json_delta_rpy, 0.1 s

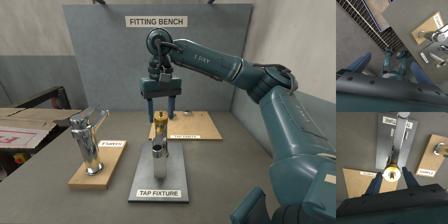R 429 -264 170, 1 1 -100, 24 97 1, 55. L 391 143 336, 0 0 -100, 0 -100 0, 110. Base. Head -36 26. Camera 103 -54 370, 73 -53 -43, -59 -81 0

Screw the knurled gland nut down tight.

{"right": {"position": {"x": -0.1, "y": -0.2, "z": -0.4}, "rotation": {"roll": -0.1, "pitch": -0.2, "yaw": 12.2}}}
